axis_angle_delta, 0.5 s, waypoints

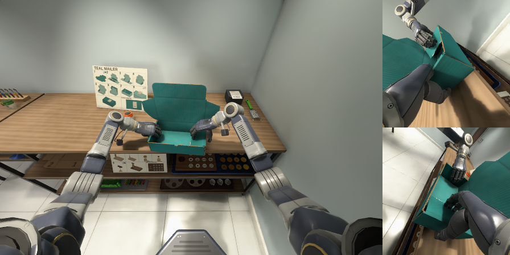R 561 -49 67, 2 10 -99, 19 98 10, 70, tips 16 -3 124, 21 81 126, 5 83 125, -12 80 121, -27 81 110. L 613 215 19, 33 -19 -92, 8 98 -18, 4, tips 14 -40 122, 21 -58 124, 4 -60 124, -12 -62 121, -28 -65 109. Base. Head 0 45. Camera 111 1 596, 71 0 -70, 0 -100 0

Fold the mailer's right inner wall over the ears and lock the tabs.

right position: 1.0 -0.1 -1.7; rotation: 0.99 0.03 0.16 0.5; gripper: 5.6; thumb: 0.0 1.0 0.1; index: 0.0 -0.5 0.0; middle: 0.0 -0.3 0.0; ring: 0.0 -0.4 0.0; little: 0.0 -0.4 -0.1
left position: -0.1 -0.3 -1.8; rotation: 0.06 -0.94 -0.34 0.8; gripper: 0.0; thumb: 0.5 -2.6 -1.3; index: -0.1 1.3 -0.5; middle: 0.0 0.6 -0.3; ring: 0.0 0.3 -0.1; little: 0.0 0.1 0.0
base: 0.0 0.0 0.0
